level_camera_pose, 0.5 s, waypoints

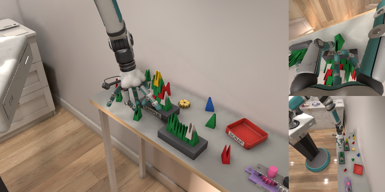R -35 588 774, 20 96 -17, 48 5 88, 30, tips 0 -23 147, 113 -36 129, 14 19 147, -14 18 147, -113 -37 129. Base. Camera 652, -1 58 82, 100 2 0
R491647443520596483548505588030t500500500i500500500m500500500r500500500l500500500 B500500500

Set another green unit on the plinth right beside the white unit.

R491651443520597483548505588029r501500500 B499501500
